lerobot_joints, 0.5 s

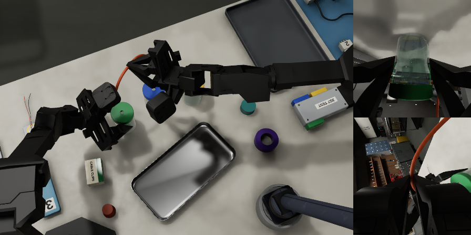R joints 71 49 42 -53 32 -24, 378 201 204, 67 66 -34, -35 -13 -93, 4. L joints 16 7 135 70 45 -125, 343 251 40, 7 -71 -71, 100 9 0, 51. Camera -62 283 959, 36 -15 -92, -39 -92 0
{"right_j1.pos": 71.2, "right_j2.pos": 49.1, "right_j3.pos": 42.1, "right_j4.pos": -52.6, "right_j5.pos": 31.8, "right_j6.pos": -23.6, "right_grip.pos": 6, "left_j1.pos": 15.7, "left_j2.pos": 6.6, "left_j3.pos": 135.1, "left_j4.pos": 70.2, "left_j5.pos": 44.6, "left_j6.pos": -124.7, "left_grip.pos": 78}

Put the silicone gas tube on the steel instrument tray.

{"right_j1.pos": 72.5, "right_j2.pos": 46.2, "right_j3.pos": 38.6, "right_j4.pos": -40.7, "right_j5.pos": 39.7, "right_j6.pos": -25.0, "right_grip.pos": 0, "left_j1.pos": 15.6, "left_j2.pos": 6.5, "left_j3.pos": 135.1, "left_j4.pos": 69.8, "left_j5.pos": 44.9, "left_j6.pos": -124.6, "left_grip.pos": 100}
